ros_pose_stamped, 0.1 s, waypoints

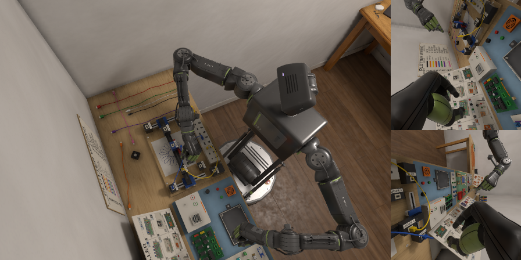R 443 -149 226, 65 12 -75, -18 98 0, 9, tips 15 30 124, 15 64 126, 6 43 75, -10 40 66, -21 39 59. L 498 248 245, 67 0 -75, 0 100 0, 12, tips 15 -28 125, 15 -66 126, 7 -43 74, -10 -40 66, -21 -39 60. Base. Camera 661 121 1424, -27 -28 -92, -77 64 3
right_pose: {position: {x: 0.4432, y: -0.1494, z: 0.2264}, orientation: {x: -0.085, y: 0.933, z: 0.031, w: 0.349}}
right_gripper: {position: 0.0090}
right_thumb: {thumb_x: 0.0155, thumb_y: 0.0296, thumb_z: 0.1244}
right_index: {index_x: 0.0153, index_y: 0.0639, index_z: 0.1256}
right_middle: {middle_x: 0.0065, middle_y: 0.0433, middle_z: 0.0747}
right_ring: {ring_x: -0.0098, ring_y: 0.0404, ring_z: 0.0661}
right_little: {little_x: -0.0210, little_y: 0.0393, little_z: 0.0594}
left_pose: {position: {x: 0.4977, y: 0.2483, z: 0.2452}, orientation: {x: -0.002, y: 0.934, z: 0.001, w: 0.356}}
left_gripper: {position: 0.0117}
left_thumb: {thumb_x: 0.0151, thumb_y: -0.0277, thumb_z: 0.1246}
left_index: {index_x: 0.0154, index_y: -0.0658, index_z: 0.1257}
left_middle: {middle_x: 0.0067, middle_y: -0.0431, middle_z: 0.0737}
left_ring: {ring_x: -0.0098, ring_y: -0.0402, ring_z: 0.0658}
left_little: {little_x: -0.0211, little_y: -0.0394, little_z: 0.0598}
base: {forward: 0.0000, left: 0.0000, turn_left: 0.000}

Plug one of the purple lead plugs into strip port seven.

right_pose: {position: {x: 0.4511, y: -0.1718, z: 0.2326}, orientation: {x: 0.013, y: 0.949, z: -0.003, w: 0.315}}
right_gripper: {position: 0.0089}
right_thumb: {thumb_x: 0.0153, thumb_y: 0.0297, thumb_z: 0.1244}
right_index: {index_x: 0.0150, index_y: 0.0639, index_z: 0.1258}
right_middle: {middle_x: 0.0065, middle_y: 0.0433, middle_z: 0.0748}
right_little: {little_x: -0.0216, little_y: 0.0393, little_z: 0.0598}
left_pose: {position: {x: 0.4964, y: 0.2487, z: 0.2458}, orientation: {x: -0.002, y: 0.934, z: -0.001, w: 0.358}}
left_thumb: {thumb_x: 0.0149, thumb_y: -0.0274, thumb_z: 0.1246}
left_index: {index_x: 0.0153, index_y: -0.0655, index_z: 0.1257}
left_middle: {middle_x: 0.0058, middle_y: -0.0434, middle_z: 0.0732}
left_ring: {ring_x: -0.0099, ring_y: -0.0409, ring_z: 0.0651}
left_little: {little_x: -0.0214, little_y: -0.0403, little_z: 0.0581}
base: {forward: 0.0002, left: -0.0001, turn_left: 0.000}
